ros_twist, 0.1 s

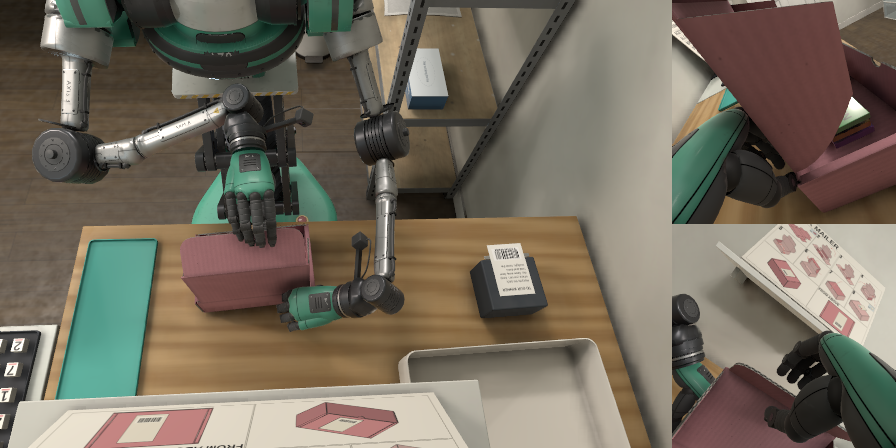R 473 70 1036, 65 4 -76, 76 5 65, 36, tips 15 22 124, 21 74 125, 4 73 125, -12 71 121, -27 72 110. L 542 111 835, -19 -23 -96, -7 97 -22, 10, tips 15 -34 124, 21 -59 125, 4 -59 125, -13 -60 122, -28 -62 109. Base. Camera 776 121 1696, -42 9 -90, 10 99 5

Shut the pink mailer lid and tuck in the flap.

right_twist: {linear: {x: 0.007, y: 0.000, z: 0.067}, angular: {x: -0.05, y: 0.96, z: 0.01}}
right_gripper: {position: 0.052}
right_thumb: {thumb_x: 0.000, thumb_y: 0.000, thumb_z: 0.000}
right_index: {index_x: 0.000, index_y: 0.000, index_z: 0.000}
right_middle: {middle_x: 0.000, middle_y: 0.000, middle_z: 0.000}
right_ring: {ring_x: 0.005, ring_y: 0.036, ring_z: -0.003}
right_little: {little_x: 0.000, little_y: 0.000, little_z: 0.000}
left_twist: {linear: {x: 0.000, y: 0.000, z: 0.000}, angular: {x: 0.00, y: 0.00, z: 0.00}}
left_gripper: {position: 0.010}
left_thumb: {thumb_x: 0.000, thumb_y: 0.000, thumb_z: 0.000}
left_index: {index_x: 0.000, index_y: 0.000, index_z: 0.000}
left_middle: {middle_x: 0.000, middle_y: 0.000, middle_z: 0.000}
left_ring: {ring_x: 0.000, ring_y: 0.000, ring_z: 0.000}
left_little: {little_x: 0.000, little_y: 0.000, little_z: 0.000}
cmd_vel: {linear: {x: 0.000, y: 0.000}, angular: {z: 0.00}}
